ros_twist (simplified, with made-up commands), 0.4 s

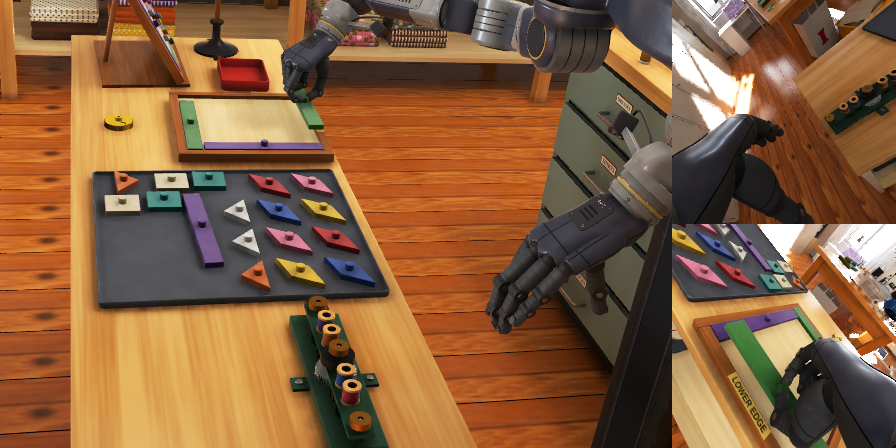R 379 -644 55, 6 4 -100, 89 46 7, 3, tips 18 34 106, 19 58 108, 6 45 66, -10 41 58, -22 41 53. L 335 346 252, 0 0 -100, -100 0 0, 96, tips 15 12 123, 21 -106 124, 4 -106 125, -13 -107 122, -28 -104 102. Base. Camera 812 1149 827, -25 -84 -49, -97 23 10

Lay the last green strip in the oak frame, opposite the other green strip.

right_twist: {linear: {x: -0.006, y: -0.014, z: -0.035}, angular: {x: 0.00, y: 0.00, z: 0.00}}
right_gripper: {position: 0.000}
right_thumb: {thumb_x: 0.000, thumb_y: 0.000, thumb_z: 0.000}
right_index: {index_x: 0.000, index_y: 0.000, index_z: 0.000}
right_middle: {middle_x: 0.000, middle_y: 0.000, middle_z: 0.000}
right_ring: {ring_x: 0.000, ring_y: 0.000, ring_z: 0.000}
right_little: {little_x: 0.000, little_y: 0.000, little_z: 0.000}
left_twist: {linear: {x: 0.000, y: 0.000, z: 0.000}, angular: {x: 0.00, y: 0.00, z: 0.00}}
left_gripper: {position: 0.096}
left_thumb: {thumb_x: 0.000, thumb_y: 0.000, thumb_z: 0.000}
left_index: {index_x: 0.000, index_y: 0.000, index_z: 0.000}
left_middle: {middle_x: 0.000, middle_y: 0.000, middle_z: 0.000}
left_ring: {ring_x: 0.000, ring_y: 0.000, ring_z: 0.000}
left_little: {little_x: 0.000, little_y: 0.000, little_z: 0.000}
cmd_vel: {linear: {x: 0.000, y: 0.000}, angular: {z: 0.000}}
